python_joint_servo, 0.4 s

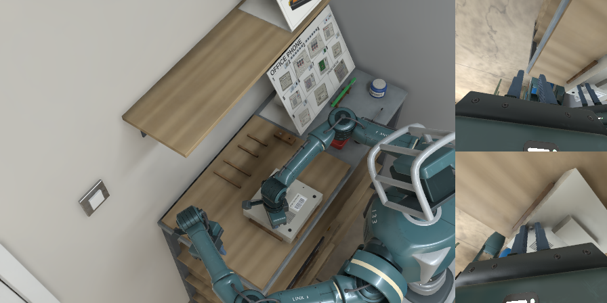R joints 95 -5 -99 79 97 -82 -149, 412 113 70, 0 0 -100, 79 -61 0, 17. L joints 103 52 -101 78 -70 107 37, 462 336 148, -33 -6 -94, 16 -99 1, 30. Torso joints 368. Base. Camera -26 770 1639, 38 -42 -82, -81 -59 -8
right.servo_j([1.664, -0.093, -1.727, 1.373, 1.693, -1.426, -2.605])
right.gripper.move(0.017)
left.servo_j([1.797, 0.905, -1.759, 1.367, -1.223, 1.869, 0.645])
left.gripper.move(0.030)
torso.move(0.368)
base.move(0.000, 0.000, 0.000)

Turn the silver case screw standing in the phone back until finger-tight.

right.servo_j([1.694, -0.103, -1.765, 1.367, 1.731, -1.396, -1.708])
right.gripper.move(0.008)
left.servo_j([1.798, 0.904, -1.759, 1.365, -1.222, 1.869, 0.644])
